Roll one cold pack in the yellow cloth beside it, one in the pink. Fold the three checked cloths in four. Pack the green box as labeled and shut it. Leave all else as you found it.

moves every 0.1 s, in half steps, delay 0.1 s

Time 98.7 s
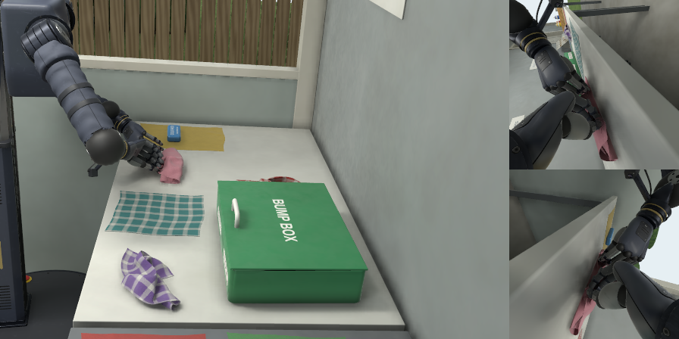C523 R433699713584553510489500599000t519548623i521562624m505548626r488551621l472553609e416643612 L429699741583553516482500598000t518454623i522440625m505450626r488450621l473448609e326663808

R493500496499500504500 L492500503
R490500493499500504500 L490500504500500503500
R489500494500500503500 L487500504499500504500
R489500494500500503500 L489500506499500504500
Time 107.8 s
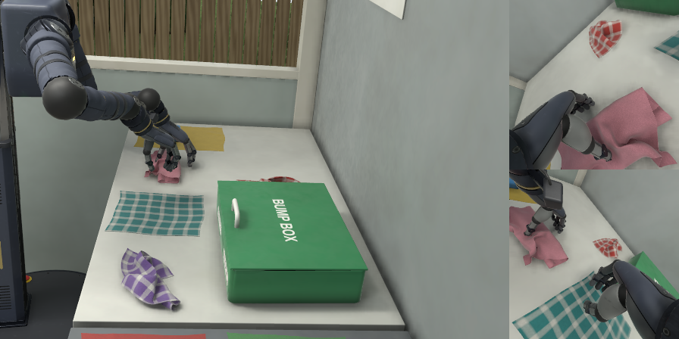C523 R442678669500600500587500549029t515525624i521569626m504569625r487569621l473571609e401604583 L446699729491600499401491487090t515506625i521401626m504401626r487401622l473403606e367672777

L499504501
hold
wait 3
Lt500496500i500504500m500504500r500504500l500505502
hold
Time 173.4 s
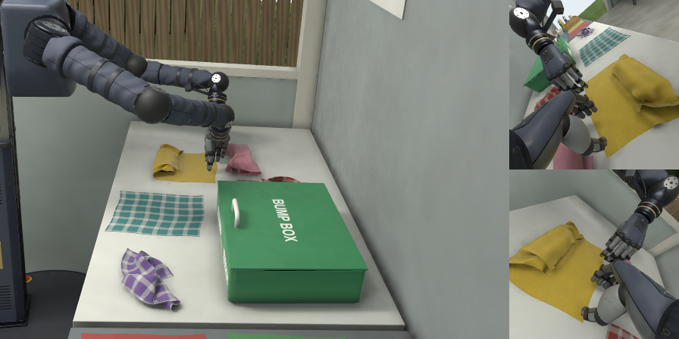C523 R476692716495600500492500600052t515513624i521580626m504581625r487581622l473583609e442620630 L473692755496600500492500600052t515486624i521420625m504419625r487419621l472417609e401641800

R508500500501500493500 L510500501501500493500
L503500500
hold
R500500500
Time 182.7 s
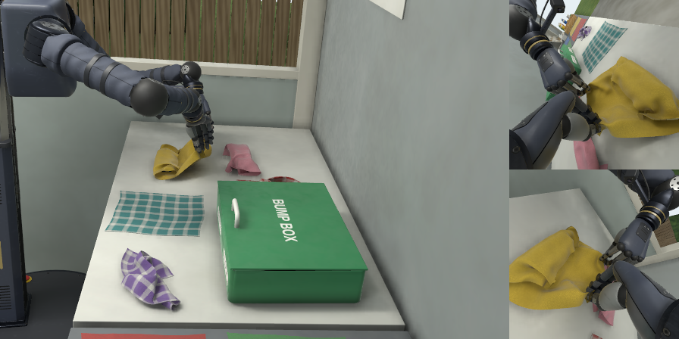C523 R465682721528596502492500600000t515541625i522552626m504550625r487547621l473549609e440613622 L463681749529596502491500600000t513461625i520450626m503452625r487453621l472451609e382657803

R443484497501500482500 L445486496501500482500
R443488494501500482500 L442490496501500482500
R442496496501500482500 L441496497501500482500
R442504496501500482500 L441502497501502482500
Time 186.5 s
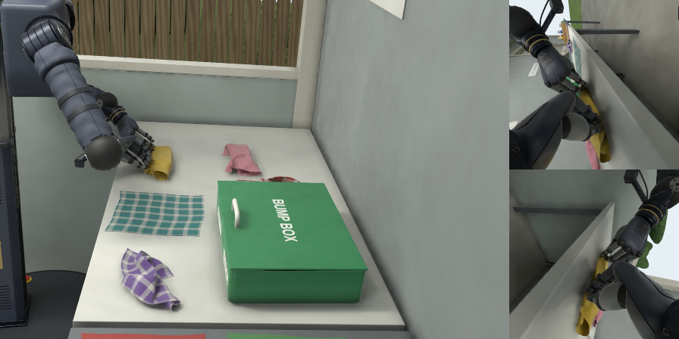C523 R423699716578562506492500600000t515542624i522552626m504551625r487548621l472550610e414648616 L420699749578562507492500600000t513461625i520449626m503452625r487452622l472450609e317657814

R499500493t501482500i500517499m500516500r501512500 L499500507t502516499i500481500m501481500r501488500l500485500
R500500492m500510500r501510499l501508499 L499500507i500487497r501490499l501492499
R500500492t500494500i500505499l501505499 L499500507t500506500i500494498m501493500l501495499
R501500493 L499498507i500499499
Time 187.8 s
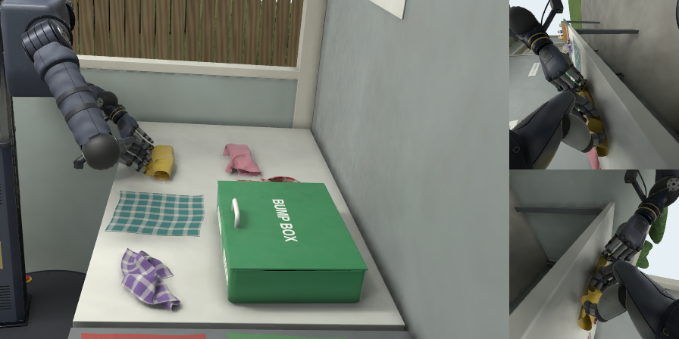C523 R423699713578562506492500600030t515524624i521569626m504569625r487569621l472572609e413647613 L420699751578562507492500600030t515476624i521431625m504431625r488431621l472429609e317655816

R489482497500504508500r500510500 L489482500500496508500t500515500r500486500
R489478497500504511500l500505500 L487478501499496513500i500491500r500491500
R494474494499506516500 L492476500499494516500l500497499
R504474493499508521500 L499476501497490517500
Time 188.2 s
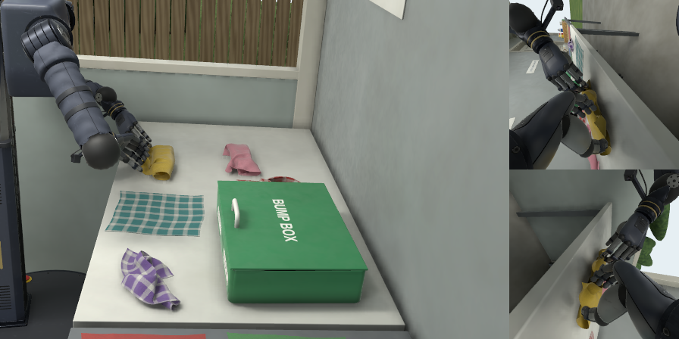C523 R420696713575566505494500600051t515514624i521580626m504580625r487581621l473581609e413646613 L417696751575566508490500599060t515491624i521416625m504415625r488416622l473414610e315655816

R518474487500510525500 L507474499496488521500
R531474483501512530500 L513474499496486521500
R544474476503512531500 L520476497494484523500
R552476470501512530500 L523478497494482523500e538536462
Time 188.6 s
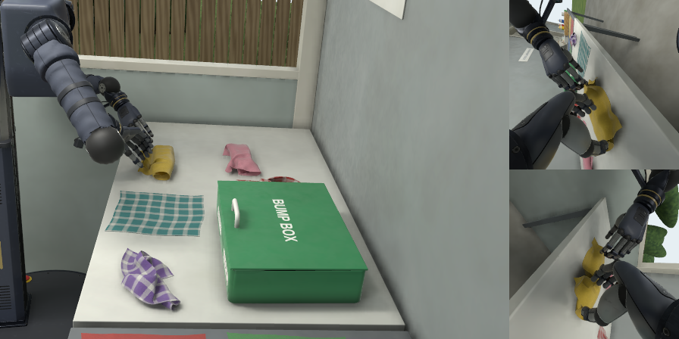C523 R423691710561579500501500600052t515513624i521580626m504580625r487581621l473583609e417640610 L418691752564576511481501598062t515492624i521415625m504415625r488414622l473412609e318659812

R557480469501512530500 L523478497494482523500
R559482466503514531500 L521480496494484523500
R557486463504516530500 L523484497493482521500
R552490462506518528500e503440472 L521488499493480518500
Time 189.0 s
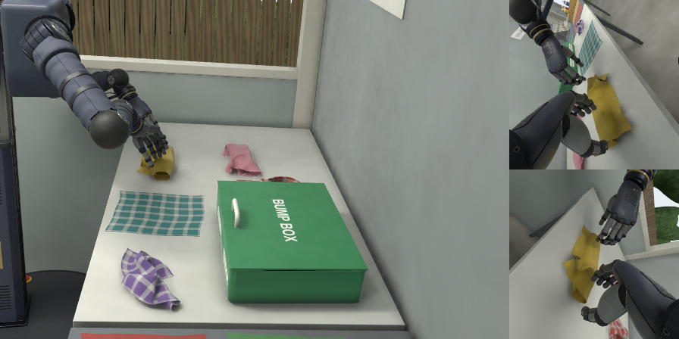C523 R434687703542590496511499599052t515513624i521580626m504580625r487581621l473583609e420627603 L422687751548586515469501595062t515492624i521414625m504415625r488414622l473412609e328665805

R551490460507520527500e497446472 L518488496493478518500
R552492456506520525500 L518488496492476517500
R554494452506520525500 L518490496490476516500
R554494449509520525500 L518492496492476517500
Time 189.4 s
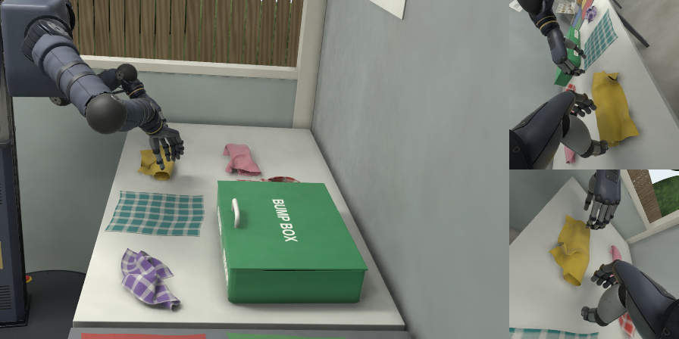C523 R444685695523597495525499597052t515513624i521580626m504580625r487581621l473583609e420616597 L425685750534593516454501589062t515492624i521414625m504415625r488414622l473412609e336670798

R552496450507520524500 L518492496493478516500
R548498452506520523500 L516494496493480513500
R538498462506516517500 L511498497493484510500
R527498473504510510500 L508498497494490508500
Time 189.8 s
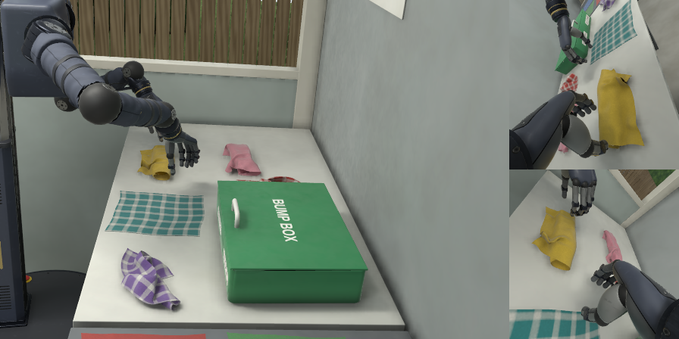C523 R455685684505600498539500592052t515513624i521580626m504580625r487581621l473583609e417609593 L429683749520597515440501580062t515492624i521414625m504415625r488414622l473412609e343672792

R514500486
R506500494500502503500 L500500500500498500500
L500500500
L500500500500500500500
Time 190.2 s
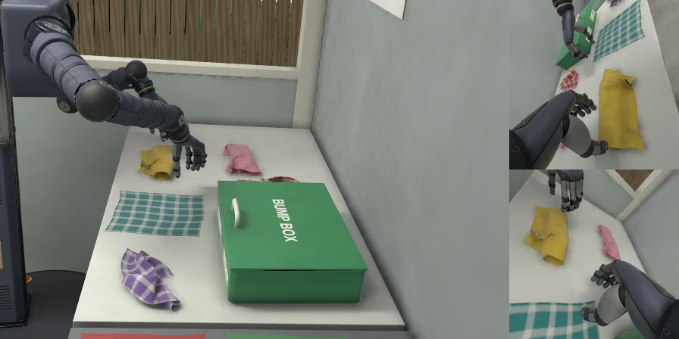C523 R458685681500600500543500590052t515513624i521580626m504580625r487581621l473583609e416607592 L430683749516598513436500577062t515492624i521414625m504415625r488414622l473412609e345673790

hold
hold
L501500499499498501500
L501500496499492504500
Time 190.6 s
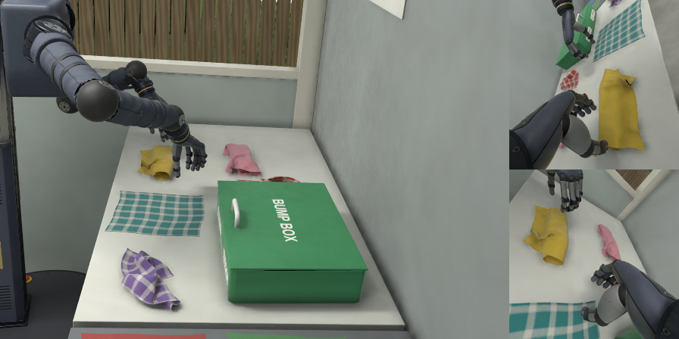C523 R458685681499600500543500590052t515513624i521580626m504580625r487581621l473583609e416607592 L430683749516598513436500577062t515492624i521414625m504415625r488414622l473412609e345673790

L503502489497484508500e514502492
L506506483496476513500e523500497
L510506482496468516500e531498497
L511506477494462517500e535498496
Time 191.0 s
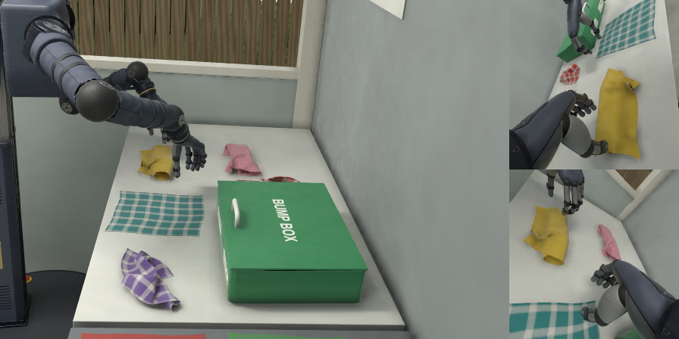C523 R458685681499600500543500590052t515513624i521580626m504580625r487581621l473583609e416608592 L430684746507599512426497567062t515492624i521414625m504415625r488414622l473412609e348673789

L514504475494456514500e540496494
L517504472496452513500e541496493
L518502473494448511500e544494493
L520500477496448507500e542492494
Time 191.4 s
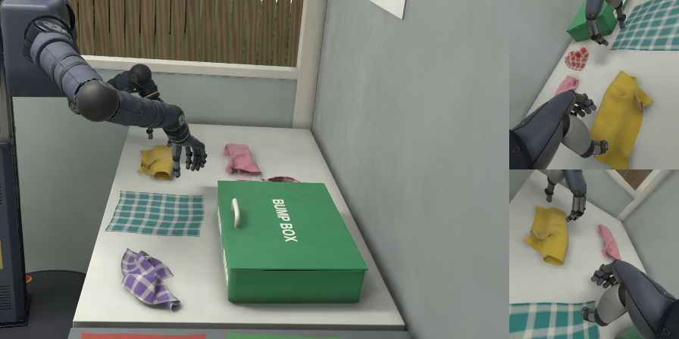C523 R458685681500600500543500590052t515513624i521580626m504580625r487581621l473583609e416607592 L433685741493599508409490540062t515492624i521414625m504415625r488414622l473412609e356672787

L521498479496450501500e540492494
L521496482496454499500e537492494
L517496486496460499500e531492494
L514494489497468497500e524492496
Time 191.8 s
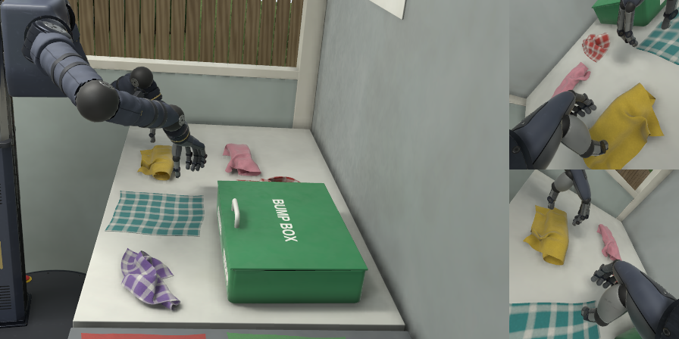C523 R458685681499600500543500590052t515513624i521580626m504580625r487581621l473583609e416608592 L437685736490599502401489506062t515492624i521414625m504415625r488414622l473412609e364671786

L510496493499478496500e517494497
L506498497500488497500e510498499
hold
hold
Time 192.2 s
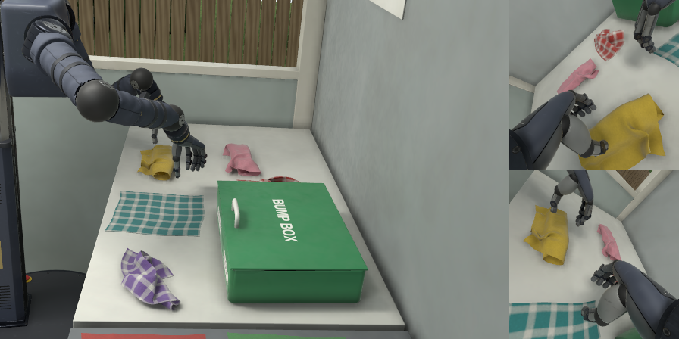C523 R458685681499600500543500590052t515513624i521580626m504580625r487581621l473583609e416607592 L439684735491600500401491492062t515492624i521414625m504415625r488414622l473412609e368670785

hold
L500502500t500508500i500492500m500491500r500492500l500496499
L499506499t500514500i500487500m500486500r500487500l499489496
L499510499i500488500r500488500
L499514499t500507500
L497516497
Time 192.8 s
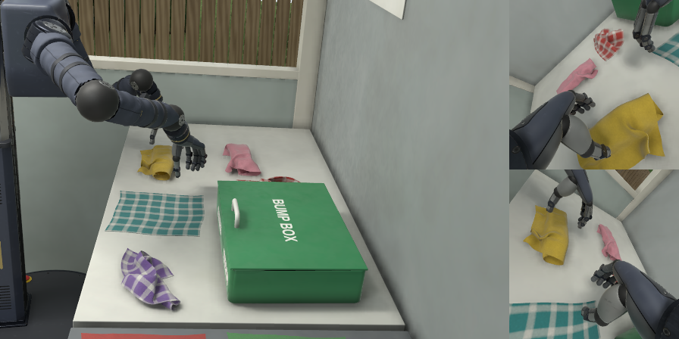C523 R458685681499600500543500590052t515513624i521580626m504580625r487581621l473583609e416607592 L439685735491600500401491492086t515504624i521403625m504403625r487403622l472403606e368670785

L497518497
L499520499
L499522499
L499522499
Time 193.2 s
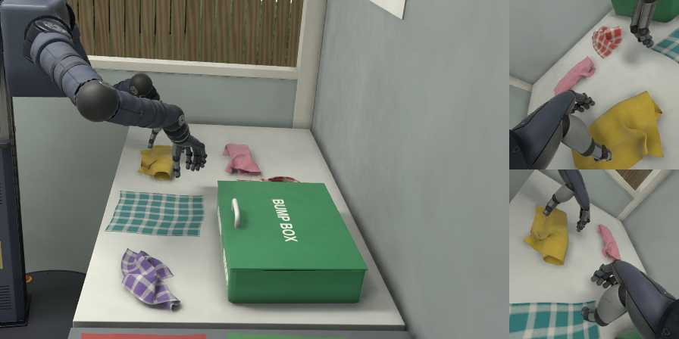C523 R458685681499600500543500590052t515513624i521580626m504580625r487581621l473583609e416607592 L439689734491600500401491492089t515505624i521401625m504401625r487401622l472401605e366670785

L497522500
L499522501
L500524500
L500524500
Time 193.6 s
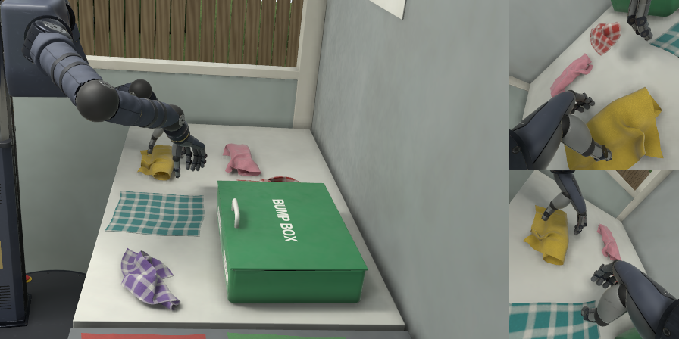C523 R458685681499600500543500590052t515513624i521580626m504580625r487581621l473583609e416607592 L439694734491600500401491492089t515505624i521401625m504401625r487401622l472401605e364671786

L500524500
L500518500
L499514501
hold
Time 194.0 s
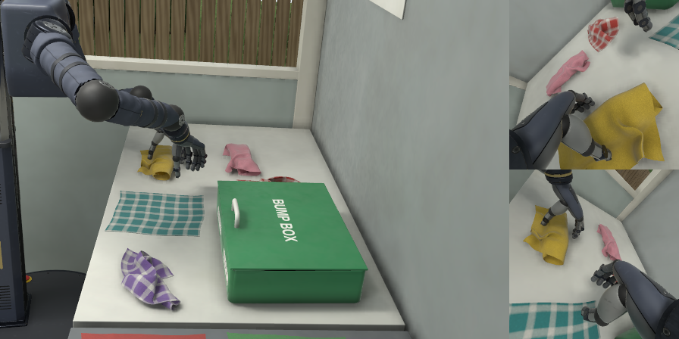C523 R458685681499600500543500590052t515513624i521580626m504580625r487581621l473583609e416607592 L439699734491600500401491492089t515505624i521401625m504401625r487401622l472401605e362671786

L500502500
hold
hold
Lt500496500i500506500m500505500r500503500l501514504
Lt500488500i500513500m500513500r500511500l501523504
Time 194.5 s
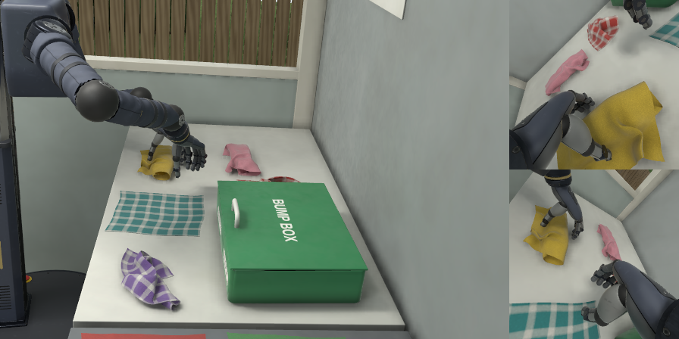C523 R458685681499600500543500590052t515513624i521580626m504580625r487581621l473583609e416607592 L439700734491600500401491492089t515505624i521401625m504401625r487401622l472401605e362672786

Li500513500r500511500l500521503
Lt500489500i500513500m500512500r500511500l500514501
Lt500489500i500513500m500512500r500511500
Lt500489500i500513500m500512500r500512500
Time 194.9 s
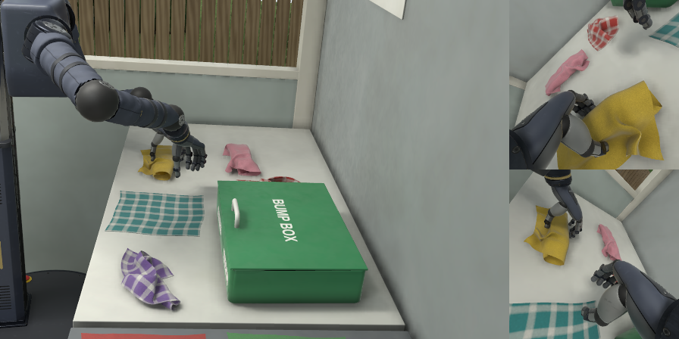C523 R458685681499600500543500590052t515513624i521580626m504580625r487581621l473583609e416607592 L439700734491600500401491492062t515493625i521417625m504416625r488413622l473425609e362672786

Lt500490500i500511500m500512500r500512500
Lt500502500i500505500m500506500r500507500
Li500501500m500505500r500506500
Lt500495499i500502499m500501499r500507500l500502500
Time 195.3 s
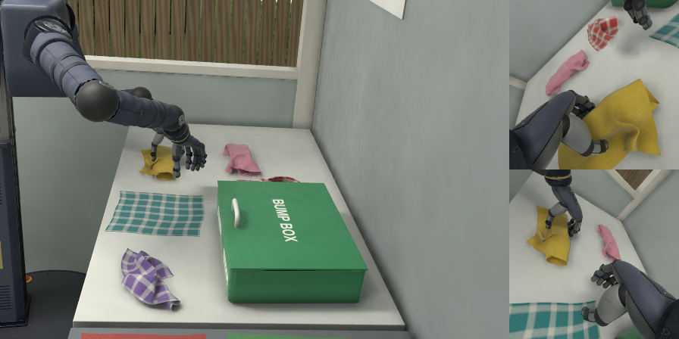C523 R458685681499600500543500590052t515513624i521580626m504580625r487581621l473583609e416607592 L439700734491600500401491492051t515492625i521426626m504426625r488425622l473427609e362672786

Lt500485499i500506499m500502499
Lt501476497i500510498m500504499
Lt501475497i500512498m500506499r500504499l500501500
Lt501475497i500513498l500502500
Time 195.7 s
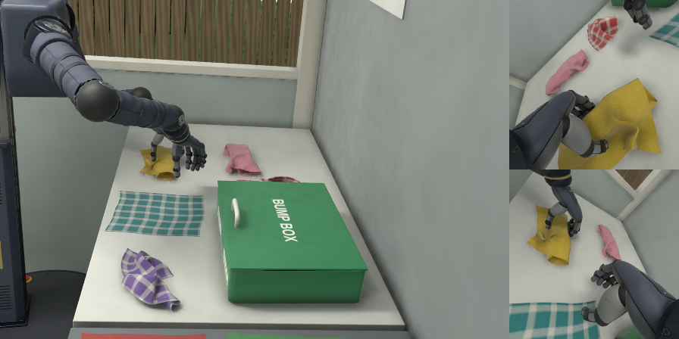C523 R458685681499600500543500590052t515513624i521580626m504580625r487581621l473583609e416607592 L439700734491600500401491492050t516491624i521426625m504427625r487428622l473429609e362672786

Lt501475497
Lm500507498r500504499
Lt501474496i499514497l500501500
hold
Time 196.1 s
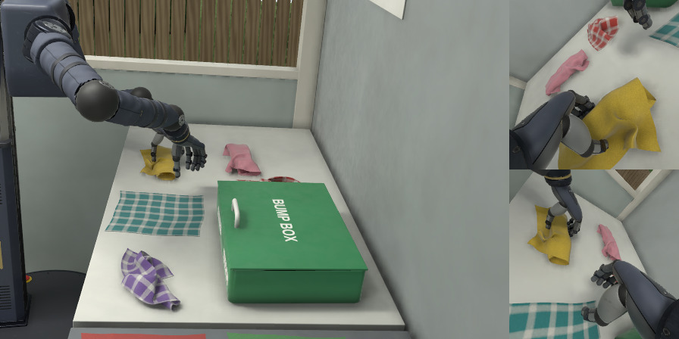C523 R458685681499600500543500590052t515513624i521580626m504580625r487581621l473583609e416607592 L439700734491600500401491492049t516491624i521426626m504427625r487429622l473431609e362672786

hold
hold
hold
hold
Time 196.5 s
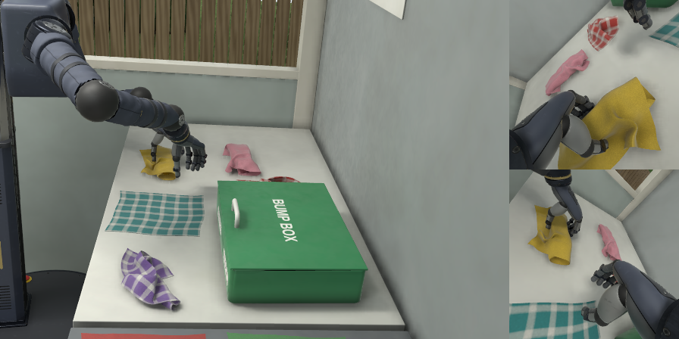C523 R458685681499600500543500590052t515513624i521580626m504580625r487581621l473583609e416607592 L439700734491600500401491492049t516491624i521425626m504427625r487430622l473431609e362672786

hold
hold
hold
hold
hold
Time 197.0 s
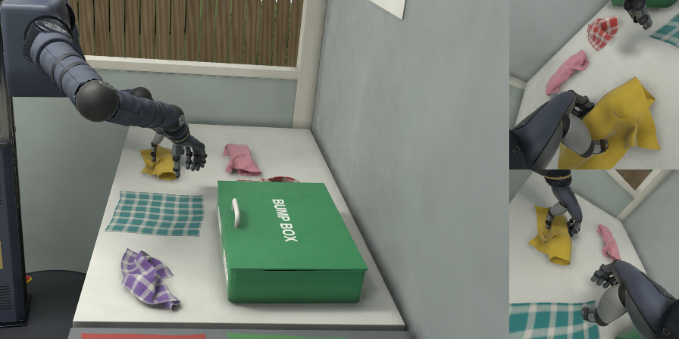C523 R458685681499600500543500590052t515513624i521580626m504580625r487581621l473583609e416607592 L439700734491600500401491492049t516491624i521425626m504427625r487430622l473431609e362672786

hold
hold
hold
hold
hold
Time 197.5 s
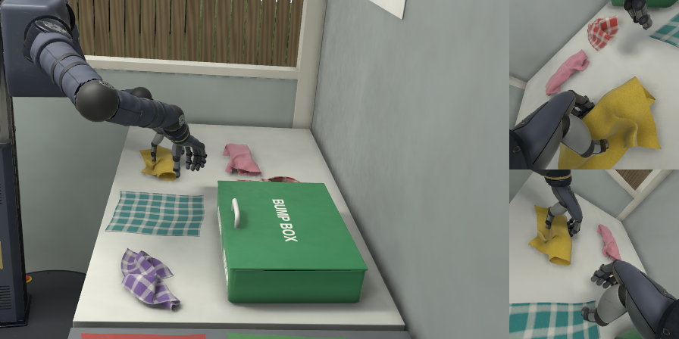C523 R458685681499600500543500590052t515513624i521580626m504580625r487581621l473583609e416607592 L439700734491600500401491492050t516491624i521425626m504427625r487430622l473431609e362672786

hold
hold
hold
hold
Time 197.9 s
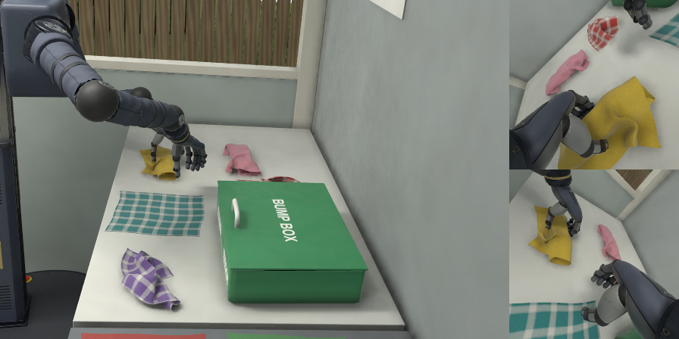C523 R458685681499600500543500590052t515513624i521580626m504580625r487581621l473583609e416607592 L439700734491600500401491492050t516491624i521425626m504427625r487430622l473431609e362672786

hold
hold
hold
hold
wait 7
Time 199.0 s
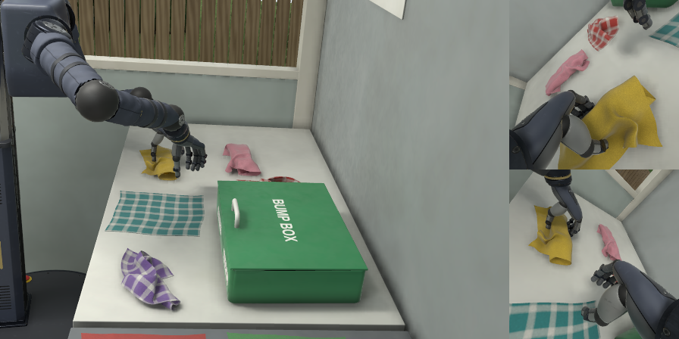C523 R458685681499600500543500590052t515513624i521580626m504580625r487581621l473583609e416607592 L439700734491600500401491492050t516491624i521425626m504427625r487430622l473431609e362672786

hold
hold
hold
hold
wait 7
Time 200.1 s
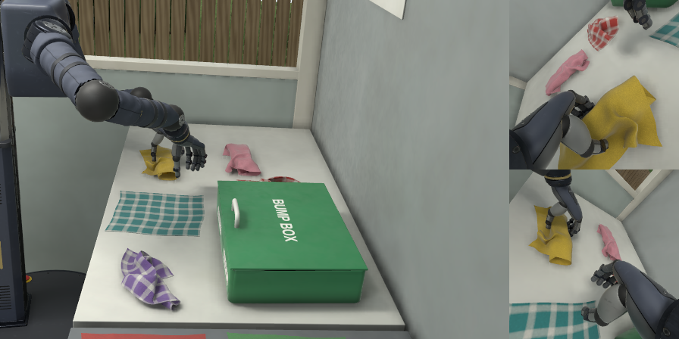C523 R458685681499600500543500590052t515513624i521580626m504580625r487581621l473583609e416607592 L439700734491600500401491492050t516491624i521425626m504427625r487430622l473431609e362672786

hold
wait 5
L500496500
L500490500499500499500
L500484500500500497500
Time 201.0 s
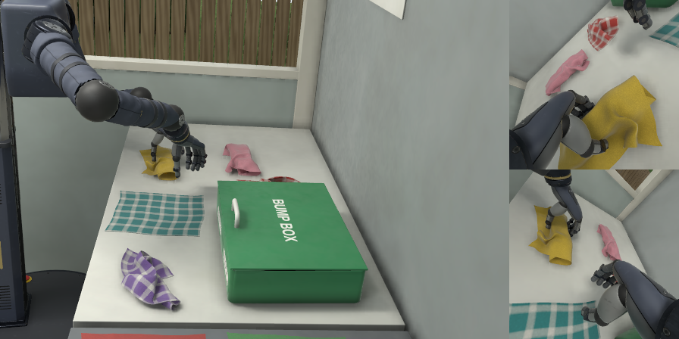C523 R458685681499600500543500590052t515513624i521580626m504580625r487581621l473583609e416607592 L439700734491600500401491492049t516491624i521425626m504427625r487430622l473431609e362672786

L499480501501500496500
L500478503500500494500
L500478503500500494500
L500476503500500492500
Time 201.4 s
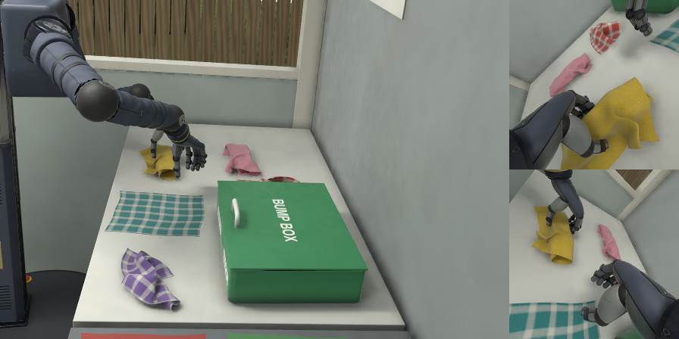C523 R458685681499600500543500590052t515513624i521580626m504580625r487581621l473583609e416607592 L439696734494600500400494492049t516491624i521425626m504427625r487430622l473431609e362671786

L503476503500500489500
L506476506501498482500e496496516
L508476508503498477500e489496520
L513474513504500473500e486498520
